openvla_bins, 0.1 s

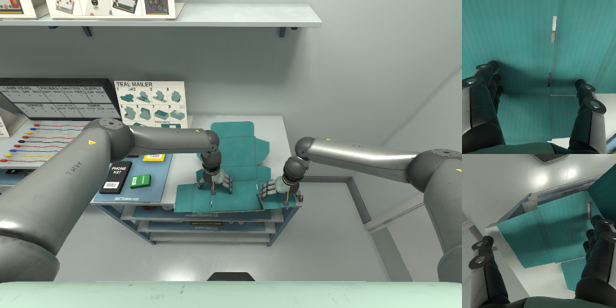R 218 186 816, -2 62 79, -98 -15 10, 126, tips 0 -85 139, 23 84 141, 0 83 141, -23 83 141. L -72 153 858, 0 61 79, -100 -1 1, 123, tips 0 71 146, 23 -70 147, 0 -70 147, -23 -70 147. Base. Head 0 52. Camera 1639, 0 -61 -79

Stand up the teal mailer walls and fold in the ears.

139 123 132 128 136 139 255 128 128 128 128 128 128 128 128 128 128 128 128 128 128 128 128 128 128 219 128 129 128 128 127 128 128 127 128 128 128 128 128 128 128 128 128
